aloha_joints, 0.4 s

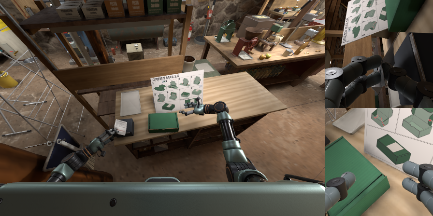R joints 12 14 86 65 -72 35, 578 -151 1007, 40 74 -54, 80 -57 -18, 58, tips 0 -38 145, 12 37 146, -12 37 147. L joints -34 42 98 152 -39 -125, 407 288 997, 74 -66 -14, -11 9 -99, 0, tips 0 9 146, 12 -4 146, -12 -3 145. Torso joints 865. Base. Head 0 53. Camera 127 1 1618, 60 0 -80, 0 -100 0
[-0.586, 0.725, 1.709, 2.648, -0.677, -2.173, 0.00, 0.000, 0.009, 0.146, 0.012, -0.004, 0.146, -0.012, -0.003, 0.145, 0.211, 0.238, 1.503, 1.140, -1.254, 0.612, 0.46, 0.000, -0.038, 0.145, 0.012, 0.037, 0.146, -0.012, 0.037, 0.147, 0.865, 0.000, 0.000, 0.000, 0.000, 0.926]

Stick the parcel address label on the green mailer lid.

[-0.423, 0.640, 1.743, 2.285, -0.724, -1.840, 0.00, 0.000, 0.003, 0.143, 0.012, 0.000, 0.144, -0.012, -0.001, 0.144, 0.212, 0.238, 1.501, 1.140, -1.254, 0.611, 0.46, 0.000, -0.038, 0.145, 0.012, 0.038, 0.146, -0.012, 0.038, 0.146, 0.865, 0.000, 0.000, 0.000, -0.001, 0.926]
